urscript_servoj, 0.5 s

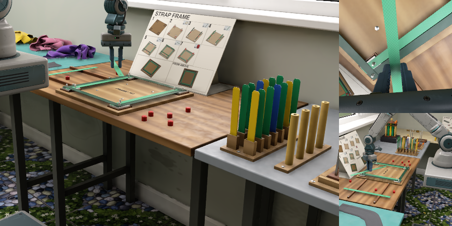R joints -8 46 -6 101 8 33 -57, 579 33 74, -1 0 -100, -81 58 1, 18. Torso joints 526. Base. Camera -550 -1202 422, 73 62 -31, 65 -76 3
servoj([-0.1399, 0.8095, -0.1036, 1.7658, 0.1401, 0.5802, -1.0023])
rq_move(213)
set_torso([0.526])
set_base([0.000, 0.000, 0.0000])

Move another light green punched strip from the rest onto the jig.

servoj([0.1312, 0.8712, -0.0014, 1.6530, -0.0051, 0.6157, -1.4648])
rq_move(255)
set_base([0.000, 0.000, 0.0001])
